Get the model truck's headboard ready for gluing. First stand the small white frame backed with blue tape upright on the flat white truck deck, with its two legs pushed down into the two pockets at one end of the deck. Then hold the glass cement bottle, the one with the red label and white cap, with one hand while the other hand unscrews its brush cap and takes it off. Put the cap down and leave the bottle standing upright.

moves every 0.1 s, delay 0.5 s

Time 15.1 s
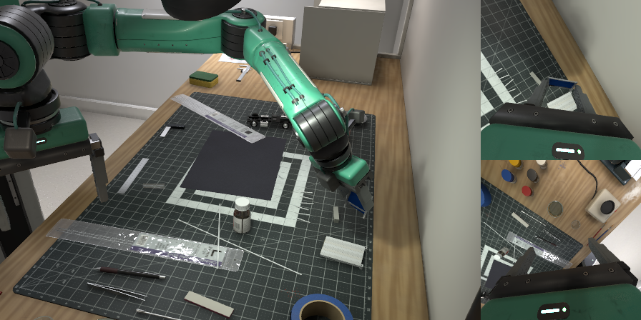C532 R442591356499600500413500451110e349547351 L562636416548586516543493410055e504572493

L500507481510526501500e499500481
L500507486508519501500
L499506491505512500500
L498506496502506500500
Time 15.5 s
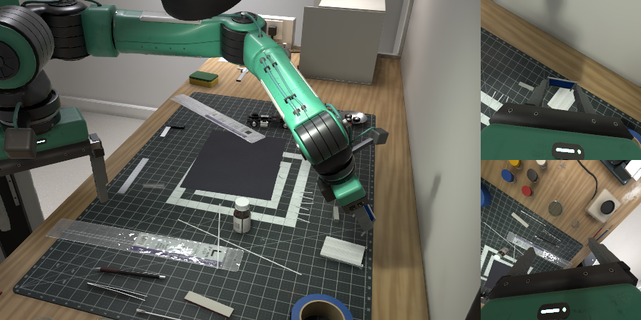C532 R442591356499600500413500451110e349547351 L563638405550586510499512401055e504573485

L499505500
L499502501
L499499500500500500500
L498498500
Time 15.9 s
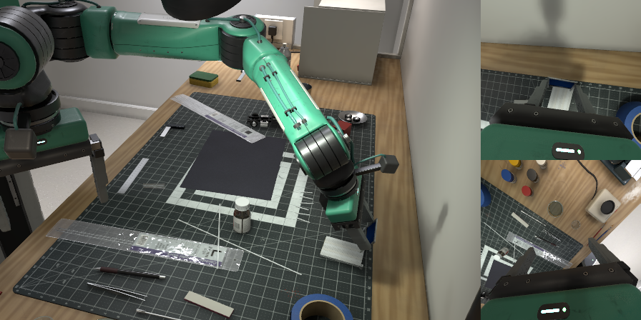C532 R442591356499600500413500451110e350548351 L564642398551586505465526410055e503573480

hold
hold
hold
L500500501
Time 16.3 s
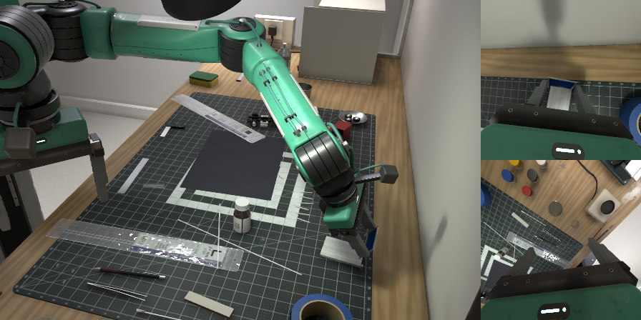C532 R442591356499600500413500451110e350548351 L564644397551586504463526411055e503573480

L501501500
L501503499
L501504499500501500500
L500504500
L500502500
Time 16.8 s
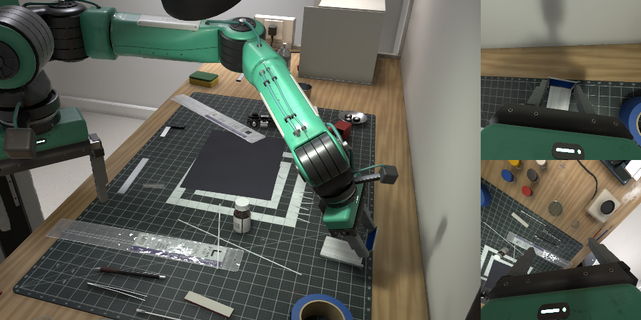C532 R442591356499600500413500451110e350548351 L564644397551586505463526411055e503574480

hold
hold
hold
L500499501
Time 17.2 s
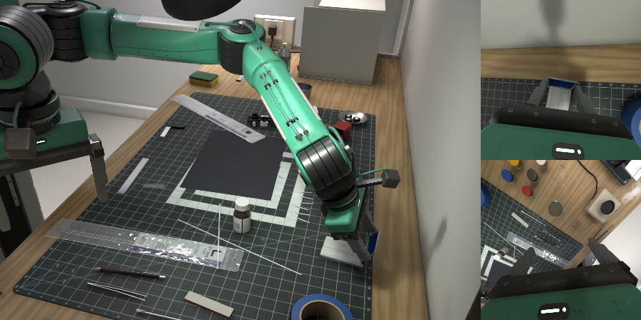C532 R442591356499600500413500451110e350548351 L565646397551586504463526411055e503575479

L500501501
L499502500
L499501500
hold
L499499500
hold
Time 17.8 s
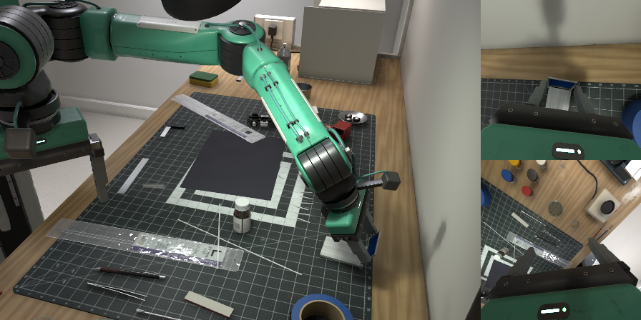C532 R442591356499600500413500451110e350548351 L565647397551586504463526411055e503575479

L499499499
hold
hold
L498499500
hold
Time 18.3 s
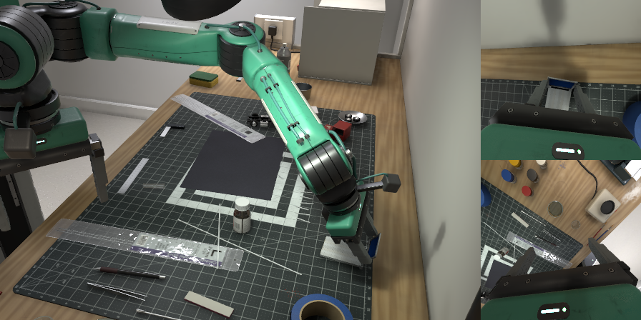C532 R442591356499600500413500451110e350548351 L565648397551586504463526411055e503575478

hold
hold
hold
L499499501497500501500
